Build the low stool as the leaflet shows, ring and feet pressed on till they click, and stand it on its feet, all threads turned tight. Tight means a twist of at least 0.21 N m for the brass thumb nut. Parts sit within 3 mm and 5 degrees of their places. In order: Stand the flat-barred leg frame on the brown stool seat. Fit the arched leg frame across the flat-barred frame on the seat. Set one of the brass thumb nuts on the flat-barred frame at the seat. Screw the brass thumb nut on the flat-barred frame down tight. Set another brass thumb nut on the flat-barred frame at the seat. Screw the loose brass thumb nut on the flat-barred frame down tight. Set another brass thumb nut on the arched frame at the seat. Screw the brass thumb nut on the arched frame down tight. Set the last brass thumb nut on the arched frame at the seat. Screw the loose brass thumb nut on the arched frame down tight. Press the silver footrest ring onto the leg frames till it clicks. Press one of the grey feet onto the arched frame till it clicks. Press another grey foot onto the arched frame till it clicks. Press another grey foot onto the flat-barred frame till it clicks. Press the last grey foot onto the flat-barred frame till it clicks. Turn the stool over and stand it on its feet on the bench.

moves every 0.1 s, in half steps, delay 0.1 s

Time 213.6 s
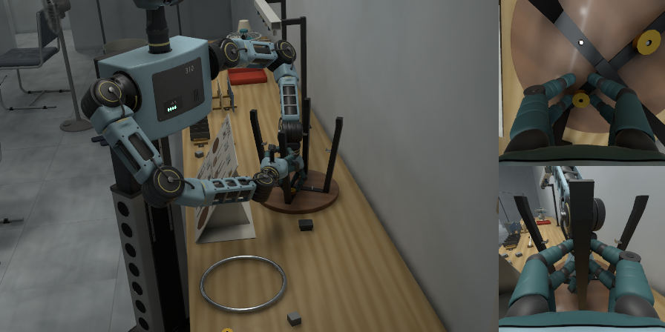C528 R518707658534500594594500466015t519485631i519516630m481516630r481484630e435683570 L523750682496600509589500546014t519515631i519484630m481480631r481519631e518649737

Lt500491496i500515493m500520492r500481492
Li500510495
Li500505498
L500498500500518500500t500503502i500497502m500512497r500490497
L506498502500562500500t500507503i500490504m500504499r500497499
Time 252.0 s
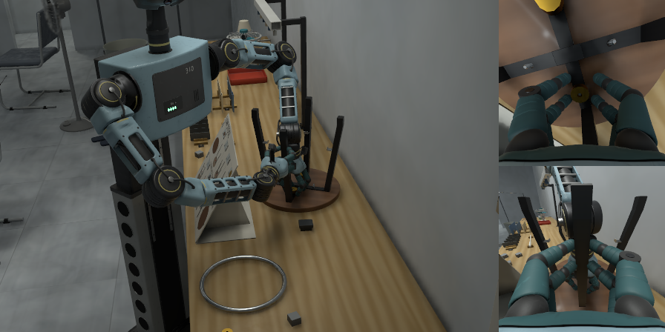C528 R518706658534500594594500466015t519485631i519516630m481516630r481485630e435683570 L528751681506599508581500441030t519523631i519477631m481477631r481522631e518650737

Ri500489496m500487495r500512496
Rt500507497i500490496 Li500498500m500498500
Rr500511495
R496500495 L497494498
Ri500489496r500512495 L496486499
Rt500509497i500487495m500484493r500514494 L497476498
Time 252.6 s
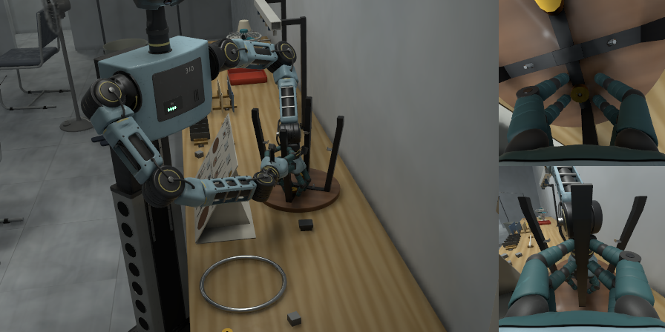C528 R518706658534500594594500466015t519485631i519516630m481516631r481485630e435683570 L527751681506599508581500441034t519525631i519474631m481475631r481525631e518650737

Rt500511496i500485494m500482492r500517493 L496470499
Ri500484493m500481492 L497472500
hold
Rm500482492 L498490499
Rt500510496i500485494m500483492r500516493
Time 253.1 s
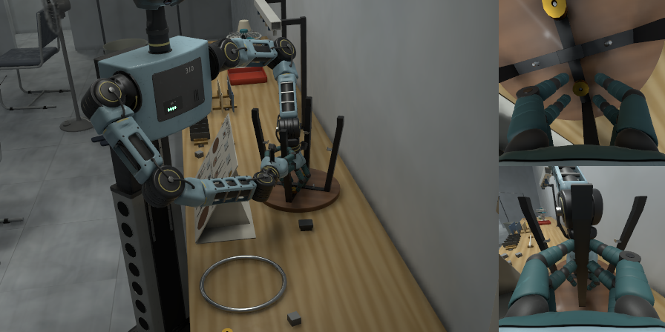C528 R518706658534500594594500466015t519485631i519516630m481516630r481485630e435683570 L527747681506599508581500441034t519525631i519474631m481474631r481525631e518646738

hold
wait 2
L498498506500486500500
L499500512499470502500
L498502516499458502500
L500506517500456500500
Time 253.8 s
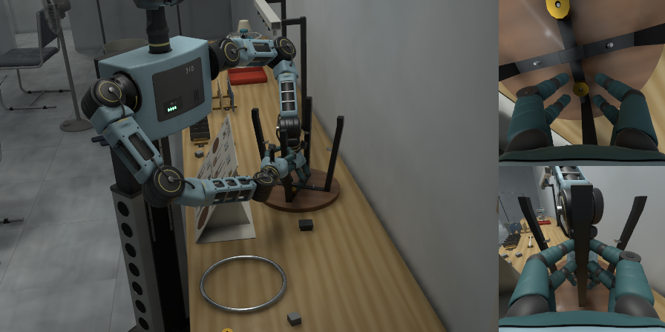C528 R518706658534500594594500466015t519485631i519516630m481516630r481485630e435683570 L527746682505600508584500446034t519525631i519474631m481474631r481525631e518646738

L498512513500466500500
L498518506
L497520500
L498518499
L497512500
